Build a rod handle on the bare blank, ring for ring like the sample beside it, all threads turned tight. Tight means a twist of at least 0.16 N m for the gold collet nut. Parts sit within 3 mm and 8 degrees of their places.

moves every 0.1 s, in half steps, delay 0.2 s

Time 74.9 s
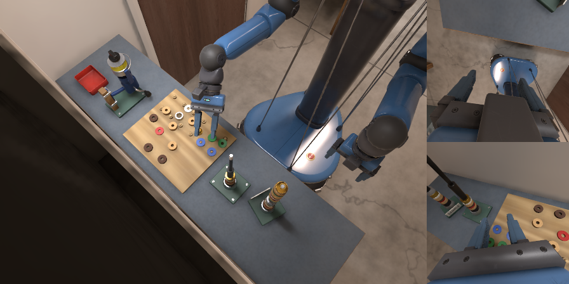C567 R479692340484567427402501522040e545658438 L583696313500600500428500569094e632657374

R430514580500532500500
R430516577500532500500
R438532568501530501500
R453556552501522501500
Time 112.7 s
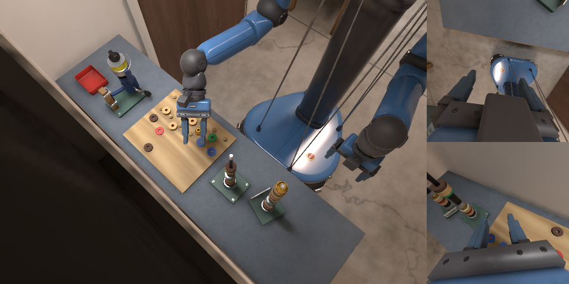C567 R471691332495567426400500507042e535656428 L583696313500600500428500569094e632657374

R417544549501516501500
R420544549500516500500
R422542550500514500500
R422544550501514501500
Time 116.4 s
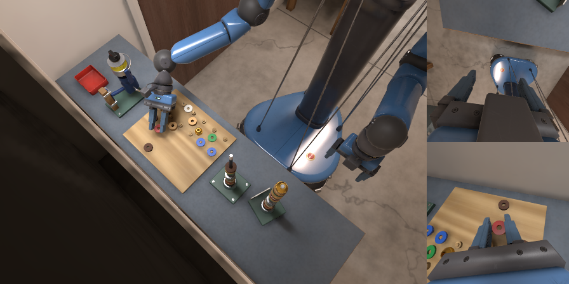C567 R438710353479567428404500528030e520653427 L583696313500600500428500569094e632657374

R564430450500486500500
R563428449500486500500
R563430452499488499500
R563430452499488499500
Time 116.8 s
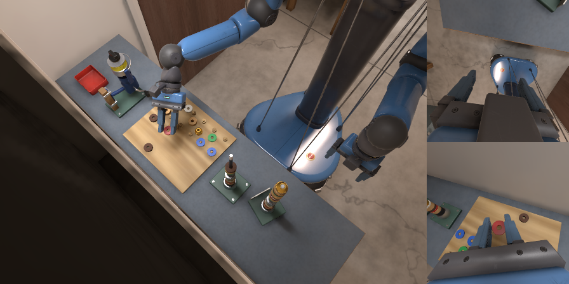C567 R451695342486567427402500519030e527655428 L583696313500600500428500569094e632657374

R564430450499486499500
R564430450500486500500
R563428452500486500500
R563428452499486499500
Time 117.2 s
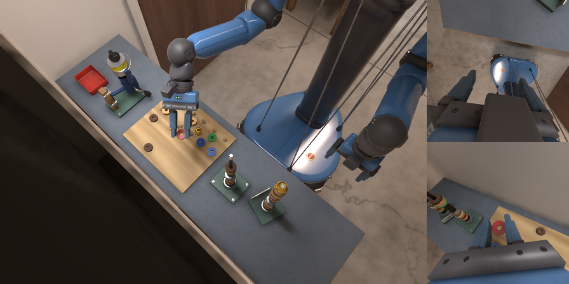C567 R466679332493567426400500509030e530655426 L583696313500600500428500569094e632657374

R564430450499486499500
R564430450500488500500
R563428452500488500500
R566434452499488499500
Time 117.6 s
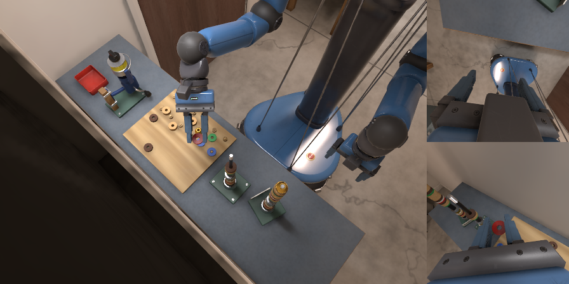C567 R480663321501567426400500499030e529654421 L583696313500600500428500569094e632657374

R569444449499488499500
R563464452500492500500
R551490460500496500500
R533504473
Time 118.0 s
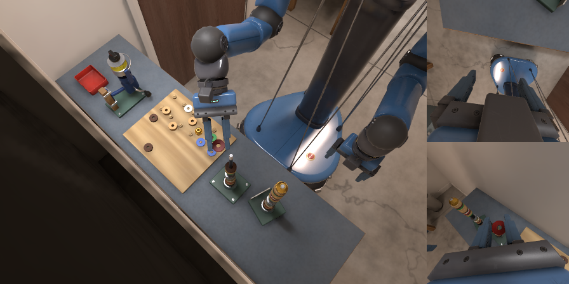C567 R494650310507567426400500491030e528652412 L583696313500600500428500569094e632657374

R514506491
hold
hold
hold
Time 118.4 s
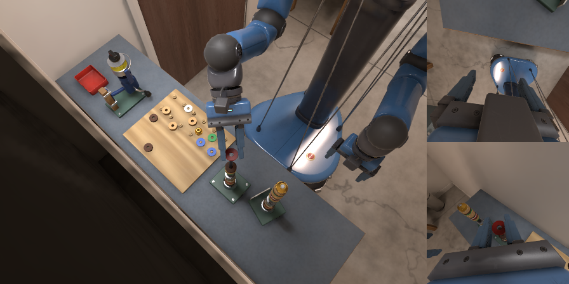C567 R500650305508567426401500490030e530651409 L583696313500600500428500569094e632657374

hold
hold
hold
R500502500
R500508500
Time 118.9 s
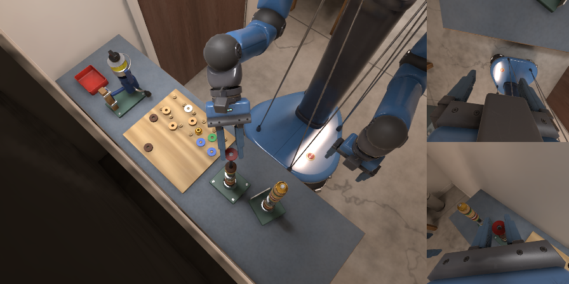C567 R500650305508567426401500490030e530651409 L583696313500600500428500569094e632657374

R500516500
R501524501
R500542500
R500560500
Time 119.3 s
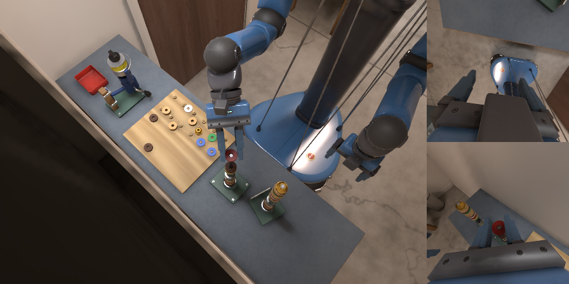C567 R500653305508567426401500490030e530651410 L583696313500600500428500569094e632657374

R500572500
R500574500
R501558501
R501538501
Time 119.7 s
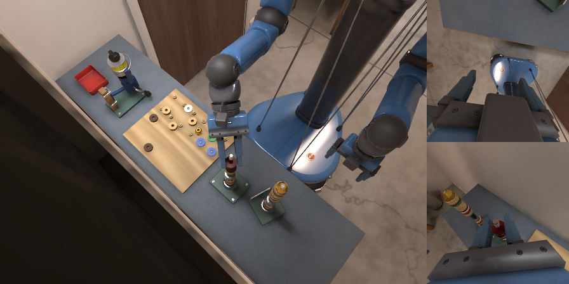C567 R500667305508567426401501490030e532653414 L583696313500600500428500569094e632657374

R500518500
hold
R499500501
hold
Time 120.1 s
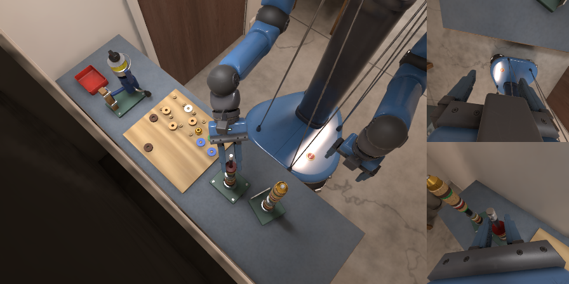C567 R500674305508566426401500490030e534654416 L583696313500600500428500569094e632657374

hold
hold
R500500500500500500512
hold
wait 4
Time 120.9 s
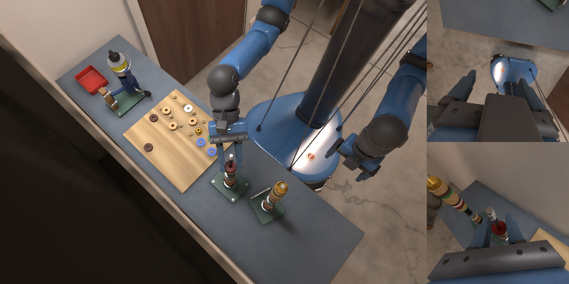C567 R500674305508566426401500490042e534654417 L583696313500600500428500569094e632657374

R499498516
R495496541
R486504566
R472520581
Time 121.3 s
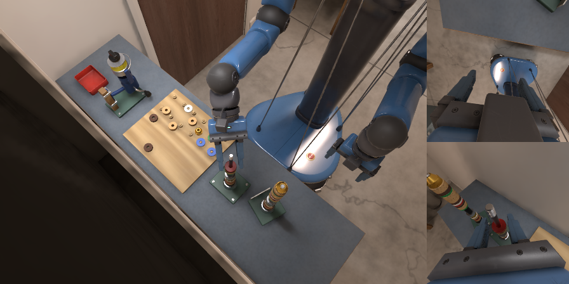C567 R500674308508567426401501490042e534654417 L583696313500600500428500569094e632657374

R463534585
R457542583
R455546578
R454548577
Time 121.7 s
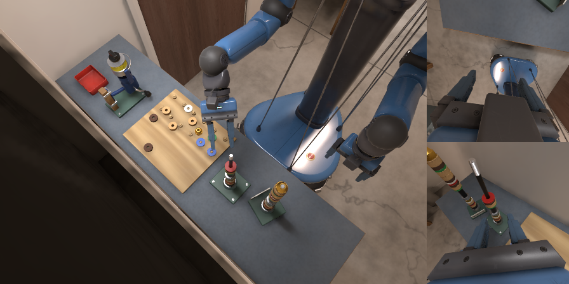C567 R493679325508566426401500490042e538657428 L583696314500600500428500569094e632657374

R453546579
R453546579
R454548580501500501500
R454548580
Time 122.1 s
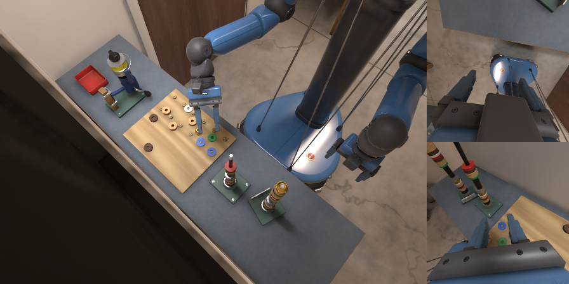C567 R483689343508566425401500490042e541657435 L583696313500600500428500569094e632657374

R454546577
R452546576
R453548579
R454546580
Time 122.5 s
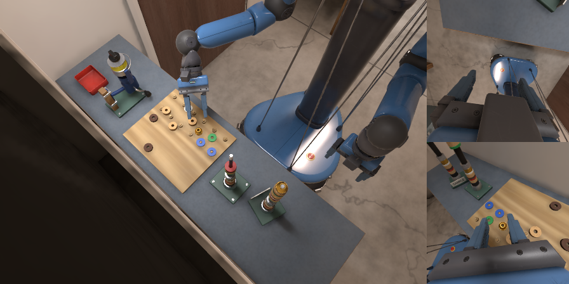C567 R473700360508566426401500490042e541658437 L583696313500600500428500569094e632657374

R462544565
R475542542
R487532520
R495514506
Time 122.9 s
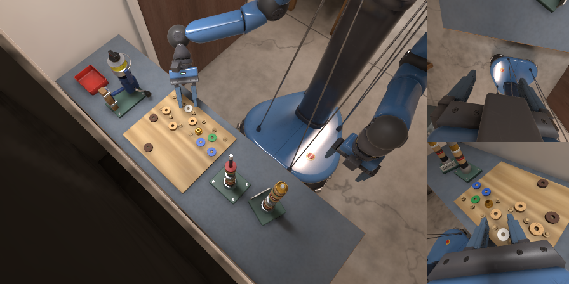C567 R464710376508566425401500490042e536657437 L583696314500600500428500569094e632657374

hold
hold
hold
hold
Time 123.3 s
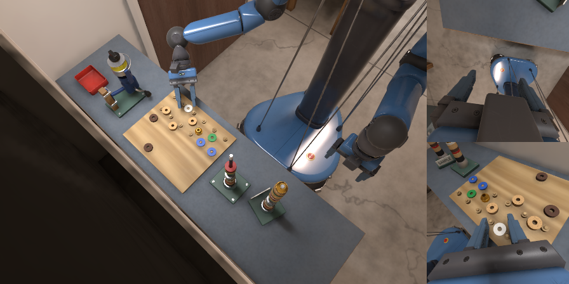C567 R462713377508567426401500490042e534657437 L583696313500600500428500569094e632657374

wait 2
R500512500
R501522499
R501524499
R500520500
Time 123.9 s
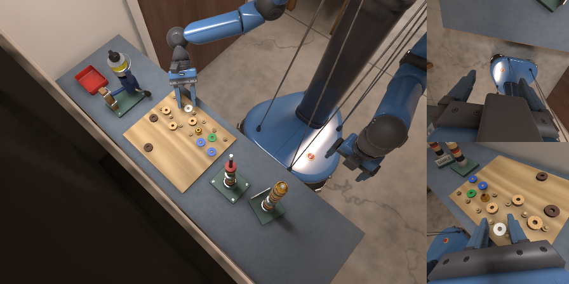C567 R463714377508567426401500490042e534657436 L583696313500600500428500569094e632657374

R499512501
hold
hold
hold
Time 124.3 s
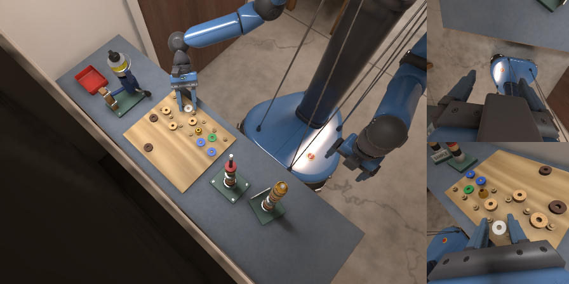C567 R463719377508567426401500490042e533657436 L583696313500600500428500569094e632657374

hold
R500500500500500500485
hold
hold
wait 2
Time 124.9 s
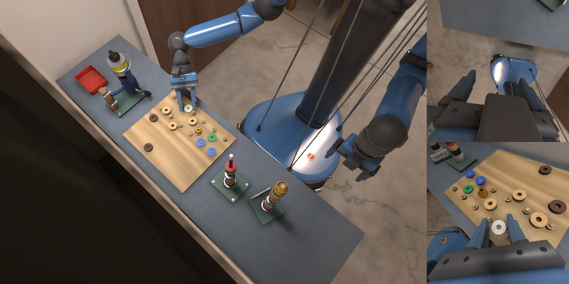C567 R463719377508567426401500490032e533657436 L583696313500600500428500569094e632657374

hold
R500492500
R500482500
R505468494
R509452484
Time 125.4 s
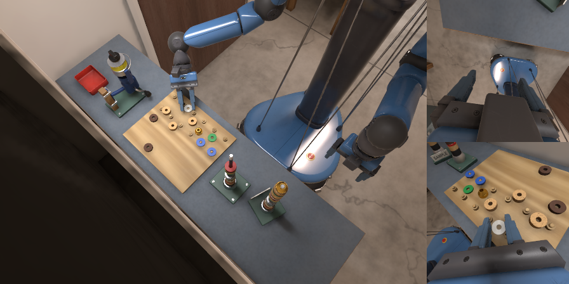C567 R462718377508567426401500490031e533657436 L583696313500600500428500569094e632657374

R518440468
R529432445
R535430432
R538430429
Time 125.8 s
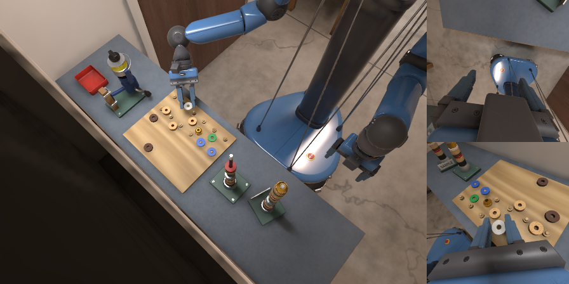C567 R464708373507567426401500490031e537657437 L583696314500600500428500569094e632657374

R538430429
R538430429
R537430430
R537430430
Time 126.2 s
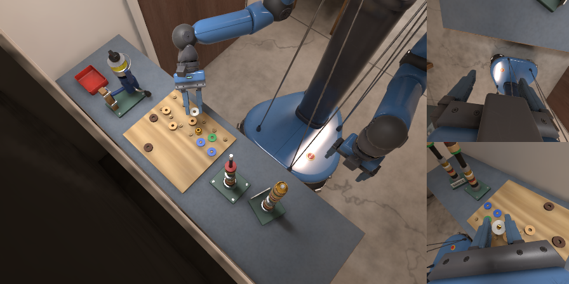C567 R473693358507567426401500490031e540657436 L583696313500600500428500569094e632657374

R538428429
R538428429
R538430429
R535430429
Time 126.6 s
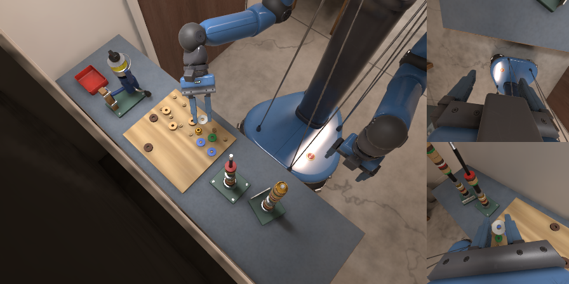C567 R481677342507567426400500490031e538657433 L583696313500600500428500569094e632657374

R535430429
R537430430
R539434427
R540442423
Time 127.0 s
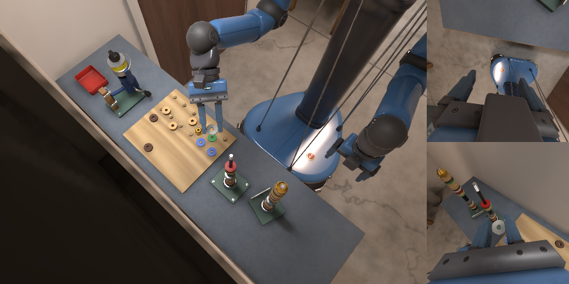C567 R489662326507567426401500490031e533656424 L583696313500600500428500569094e632657374

R538464429
R530492443
R520504464
R508502485
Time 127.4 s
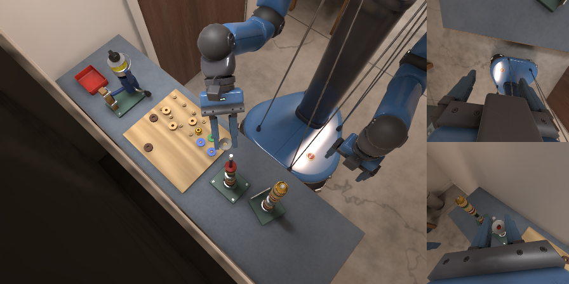C567 R498650310508567426401500490031e529652412 L583696313500600500428500569094e632657374

hold
hold
R499500501
hold
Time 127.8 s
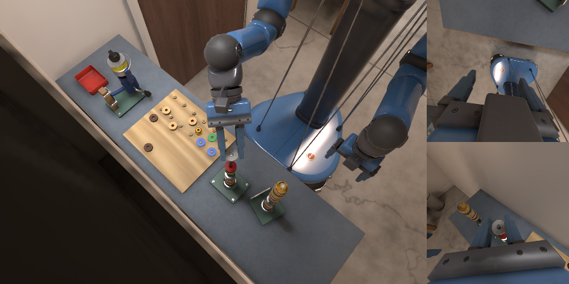C567 R500650305508567426401500490031e530651409 L583696313500600500428500569094e632657374

hold
hold
R499502501
R499508501
R500522500
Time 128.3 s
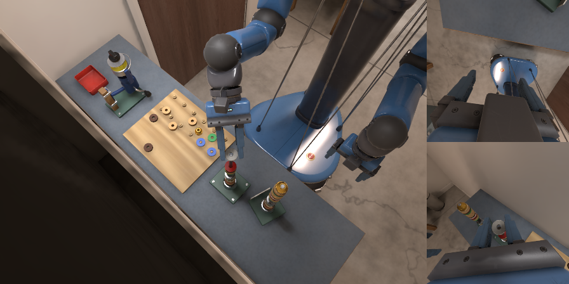C567 R500651305508567426401500490031e530651409 L583696313500600500428500569094e632657374

R500538500
R500568500
R500588500
R499580501
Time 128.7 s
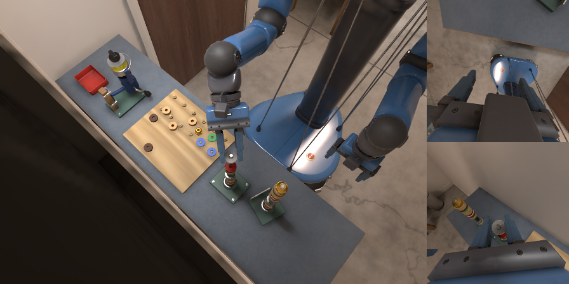C567 R500657305508567426401500490031e531652411 L583696313500600500428500569094e632657374

R500558503
R500530500
hold
hold
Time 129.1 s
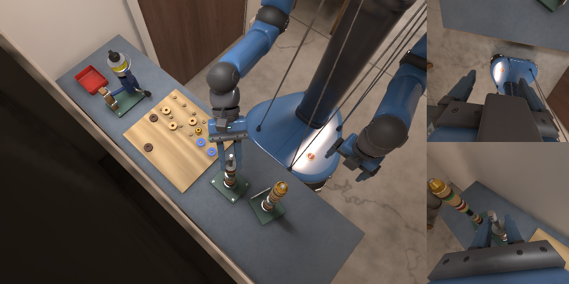C567 R500673305508567426401500490031e533654416 L583696313500600500428500569094e632657374

hold
hold
R500500500500500500511
hold
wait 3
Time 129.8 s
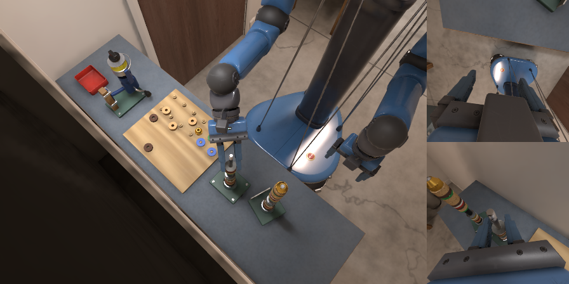C567 R500673305508567426401500490038e533654416 L583696313500600500428500569094e632657374

hold
R499498516
R493496543
R473504556500504500500
R444522555500510500500
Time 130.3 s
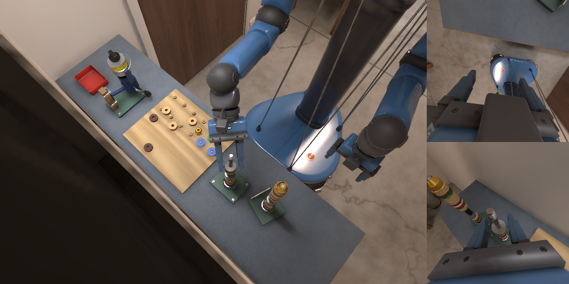C567 R500673306508567426401500490042e534654417 L583696313500600500428500569094e632657374

R424536547500514500500
R412544536500516500500
R409546528500518500500
R409546528500518500500
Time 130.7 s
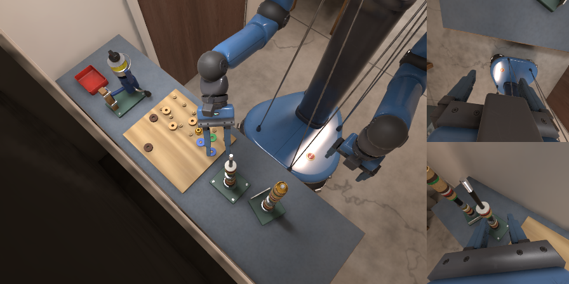C567 R489677318503567425400500496042e535656424 L583696314500600500428500569094e632657374

R409546531500518500500
R409546531501518501500
R409546528501518501500
R409546528500518500500
